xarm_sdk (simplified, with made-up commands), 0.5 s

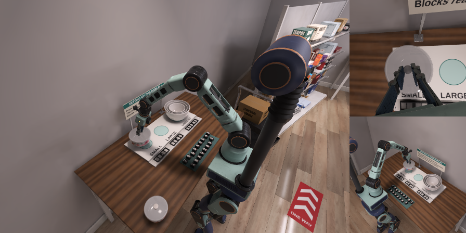R 630 138 146, 30 7 -95, 23 -97 0, 23. Base. Camera -58 672 944, 46 -63 -62, -81 -59 1
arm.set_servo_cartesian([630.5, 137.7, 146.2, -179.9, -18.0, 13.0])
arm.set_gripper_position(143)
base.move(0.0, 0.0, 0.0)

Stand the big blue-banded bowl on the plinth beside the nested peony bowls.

arm.set_servo_cartesian([614.0, 19.7, 149.5, -180.0, -17.8, 17.0])
arm.set_gripper_position(88)
